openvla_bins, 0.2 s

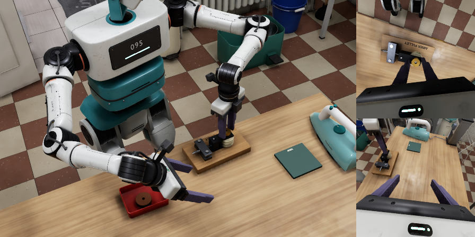R 56 186 1246, 65 25 72, 47 61 -64, 110. L 171 42 1528, 4 70 71, 64 -56 52, 41. Base. Camera 2078, -4 -70 -71

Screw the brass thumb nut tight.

128 128 128 128 128 128 219 128 128 128 124 68 67 82 128 128 128
